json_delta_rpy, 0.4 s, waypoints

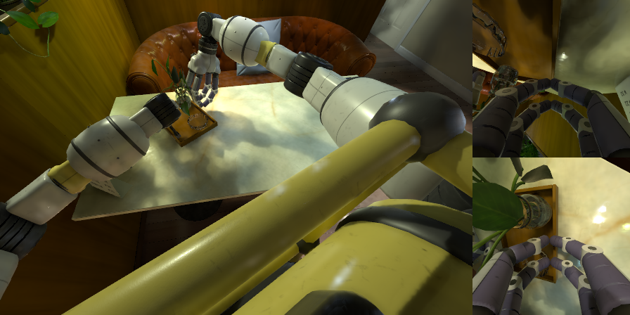R 928 -301 78, -6 33 -94, 17 -93 -34, 0, tips 30 -16 235, 29 9 234, -29 9 234, -29 -15 235. L 896 -69 98, 77 3 -63, -17 97 -17, 0, tips 29 7 232, 29 -12 232, -29 -10 233, -29 9 233. Camera 133 -38 687, 50 -30 -81, -52 -85 0

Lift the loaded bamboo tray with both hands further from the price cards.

{"right": {"position": {"x": 0.2, "y": -1.8, "z": -3.4}, "rotation": {"roll": 0.1, "pitch": 0.1, "yaw": 0.0}, "thumb": {"thumb_x": 0.0, "thumb_y": 1.2, "thumb_z": -0.3}, "index": {"index_x": 0.0, "index_y": 3.0, "index_z": 0.5}, "middle": {"middle_x": 0.0, "middle_y": 2.7, "middle_z": 0.1}, "ring": {"ring_x": 0.0, "ring_y": -0.1, "ring_z": -0.8}}, "left": {"position": {"x": -1.0, "y": 0.1, "z": -3.2}, "rotation": {"roll": 0.0, "pitch": -0.1, "yaw": 0.0}, "thumb": {"thumb_x": 0.0, "thumb_y": -8.0, "thumb_z": -5.0}, "index": {"index_x": 0.0, "index_y": 15.5, "index_z": -7.0}, "middle": {"middle_x": 0.0, "middle_y": 18.5, "middle_z": -9.5}, "ring": {"ring_x": 0.0, "ring_y": -18.0, "ring_z": -9.5}}}
